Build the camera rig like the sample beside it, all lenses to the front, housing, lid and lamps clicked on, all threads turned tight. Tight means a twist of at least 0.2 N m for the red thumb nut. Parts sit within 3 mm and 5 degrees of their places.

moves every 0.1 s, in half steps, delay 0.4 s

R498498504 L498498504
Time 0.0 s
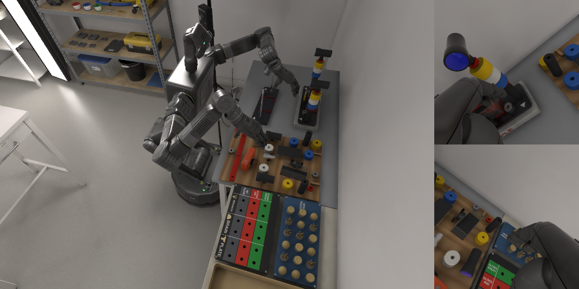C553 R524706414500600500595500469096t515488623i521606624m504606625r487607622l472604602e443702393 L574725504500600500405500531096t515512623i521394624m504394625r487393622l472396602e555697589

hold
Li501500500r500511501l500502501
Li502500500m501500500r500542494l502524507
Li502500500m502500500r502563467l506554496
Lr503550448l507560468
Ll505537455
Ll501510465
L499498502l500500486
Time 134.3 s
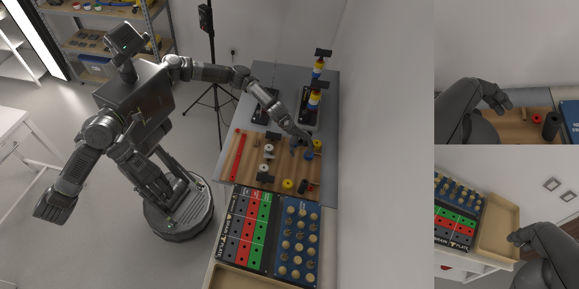C553 R446670344500600500585500447096t515488623i521606624m504606625r487607622l472604602e373673329 L582739414502586448400499495048t515485625i524422625m506421625r490460566l479461560e517702510

hold
hold
hold
hold
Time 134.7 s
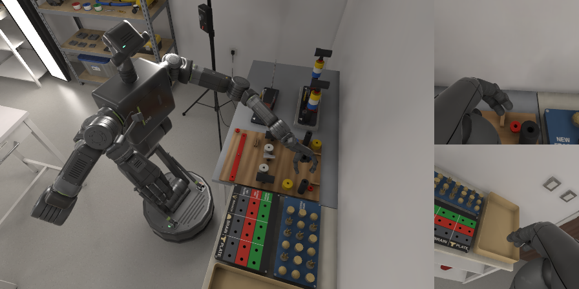C553 R446670343500600500585500447096t515488623i521606624m504606625r487607622l472604602e372672329 L585749400506582443401500490048t515485625i524422625m506421625r490460566l479461560e515706493

hold
L501498503
L500496504
hold
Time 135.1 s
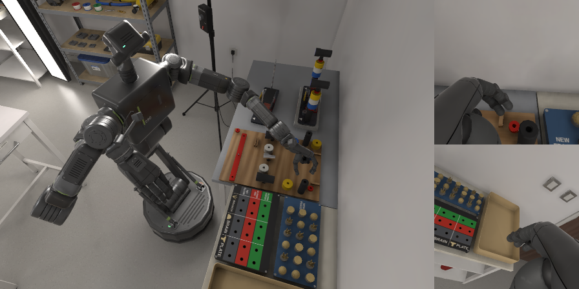C553 R446670344500600500585500447096t515488623i521606624m504606625r487607622l472604602e372673329 L585749400506582443401500490048t515485625i524422625m506421625r490460566l479461560e514707492

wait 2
L500508496
L499520488
L498532481
L498536477
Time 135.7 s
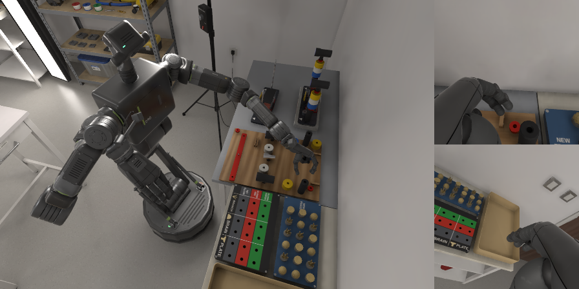C553 R446670344500600500585500447096t515488623i521606624m504606625r487607622l472604602e372673329 L585749401506582443401500490048t515485625i524422625m506421625r490460566l479461560e514707492

L499536475
L500530478
L501524485
L501518489
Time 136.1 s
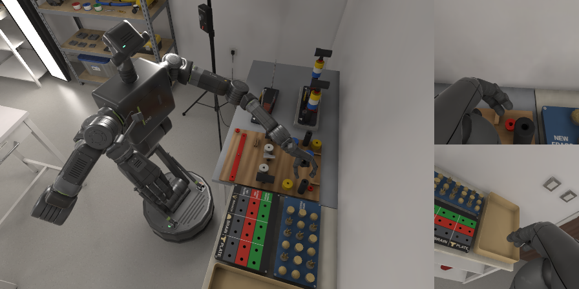C553 R446670344500600500585500447096t515488623i521606624m504606625r487607622l472604602e372673329 L585754397506582443401500490048t515485625i524422625m506421625r490460566l479461560e513708489

hold
hold
hold
Lt500496500i500503500m500503500
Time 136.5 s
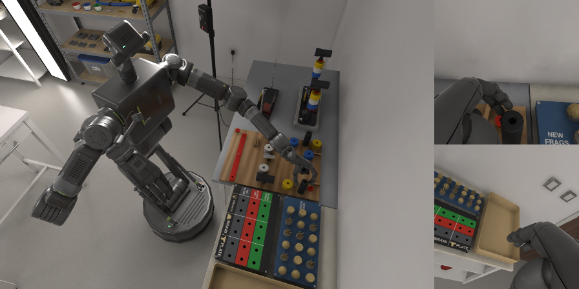C553 R446670343500600500585500447096t515488623i521606624m504606625r487607622l472604602e372673329 L586761393506582443401500490048t515485625i524422625m506421625r490460566l479461560e510710481

Lt500493500i500505500m500505500
L499498502m500505500
Lt500495500i500505500m500505500
Lt500495500i500504500m500505500
Lt500495500i500504500m500505500
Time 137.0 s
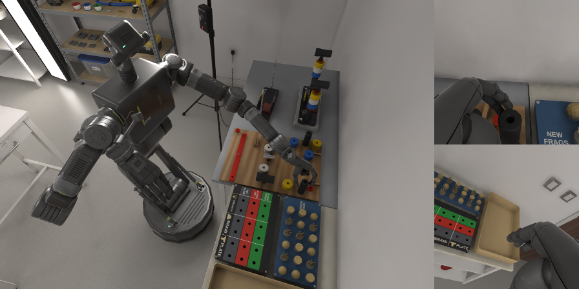C553 R446670344500600500585500447096t515488623i521606624m504606625r487607622l472604602e372673329 L586761392506582443401500490045t515483625i524423625m506423625r490460566l479461560e509710479

Lt500495500i500504500m500505500
Lt500494500i500504500m500505500
Lt500500499i500504500m500500499
Lt500500499i500505500m500500499
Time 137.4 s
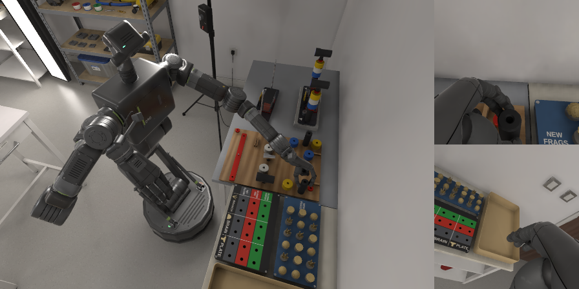C553 R446670344500600500585500447096t515488623i521606624m504606625r487607622l472604602e372673329 L586761392506582443401500490031t515476625i524429625m506430625r490460566l479461560e509710479

Lt500492498i500501500m500504499
Lt502480495i499505498m500509498r500500498l500500498
L498498504t502476493i499507497m500511496r500500497
Li499509497l501500497
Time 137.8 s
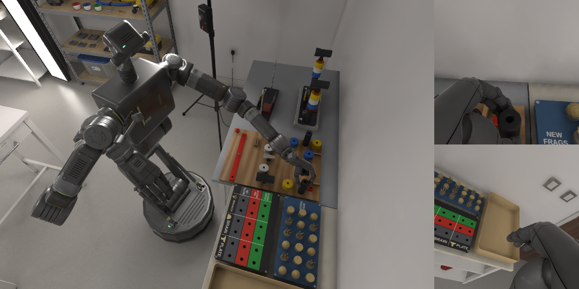C553 R446670344500600500585500447096t515488623i521606624m504606625r487607622l472604602e372673329 L586761392506582443401500490027t515474625i524433625m506432625r490460566l479461560e509710479

Lm500512496r500500497
Lr500500497l501499497
Lt502478493m500512496r500500497
Li498509498r500500497l500500498
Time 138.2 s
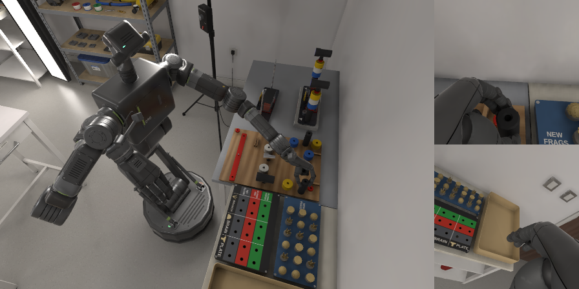C553 R446670344500600500585500447096t515488623i521606624m504606625r487607622l472604602e372673329 L586761392506582443401500490023t515471624i524434625m506432625r490460564l479461558e509710479

Lt502477492m499513495r500500497l500500498
Li498510497l500500498
Lt501476492m499514495r500499498l500499498
hold
L499494502l500499499
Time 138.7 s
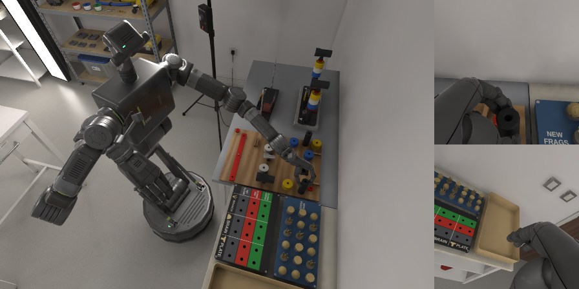C553 R446670344500600500585500447096t515488623i521606624m504606625r487607622l472604602e372673329 L586761392506582443401500490022t516471624i524434625m507432625r490460560l479460555e509711479

L499480502t502475491i499510497r499499499l500499499
L499460502
L498440504t502474490i499511496m500515494r499499499
L497432505t502472490r500498499
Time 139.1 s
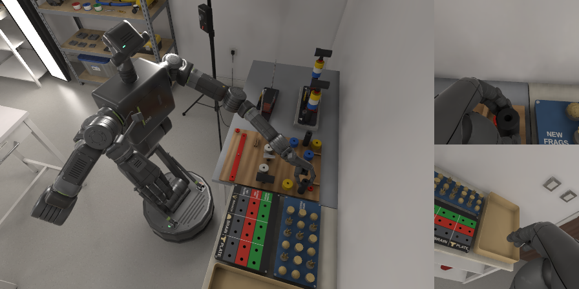C553 R446670344500600500585500447096t515488623i521606624m504606625r487607622l472604602e372673329 L586761392506582443401500490022t516471624i523435625m505433625r491459557l479459552e509711479

L495430520497504501500e522474537
L490432538499510502500i498511497e524476561
L484438564500516500500e524484588
L476446580500520500500e519484605
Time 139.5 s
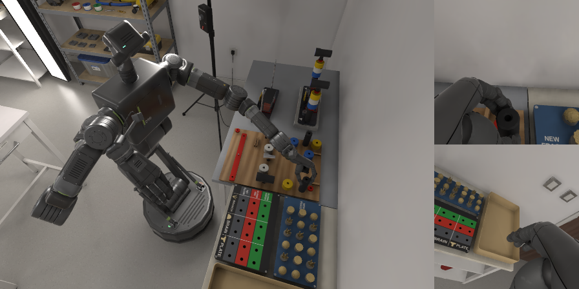C553 R446670344500600500585500447096t515488623i521606624m504606625r487607622l472604602e372673329 L586755392506582443401500489022t516471624i524435625m505433625r490458556l478458551e511708481

L474452592500522500500
L472456593500524500500
L472458593499526502500
L473458591499526502500
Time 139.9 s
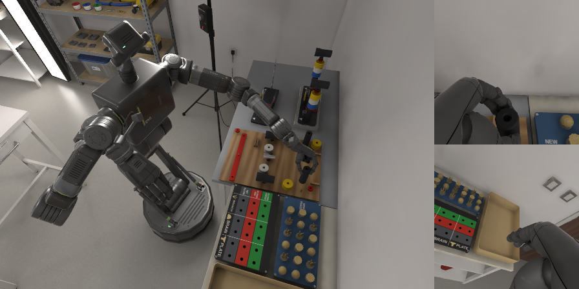C553 R446670343500600500585500447096t515488623i521606624m504606625r487607622l472604602e372673329 L584741399503582443400500496022t516470624i524435625m505433625r490457556l478458551e515704493

L473458591500524500500t501473490
L472458593500524500500
L472458593499524502500
L473458591499524502500
